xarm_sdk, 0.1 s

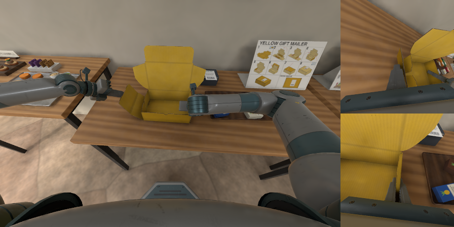R 578 -114 29, 63 -5 -78, -9 -100 0, 9. L 619 251 93, 48 -59 -65, -6 -76 65, 0. Base. Head 0 51. Camera 130 1 540, 62 0 -78, 0 -100 0
right.set_servo_cartesian([578.2, -114.1, 28.9, -180.0, -39.0, -5.0])
right.set_gripper_position(60)
left.set_servo_cartesian([619.4, 250.5, 92.9, 134.8, -23.7, 17.5])
left.set_gripper_position(0)
base.move(0.0, 0.0, 0.0)
head.move(0.0, 51.3)

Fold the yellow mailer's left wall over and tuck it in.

right.set_servo_cartesian([579.4, -111.7, 28.9, -180.0, -39.1, -5.7])
right.set_gripper_position(0)
left.set_servo_cartesian([615.9, 217.9, 112.6, 132.5, -24.8, 19.5])
left.set_gripper_position(3)
base.move(0.0, -0.1, 0.0)
head.move(0.1, 51.3)
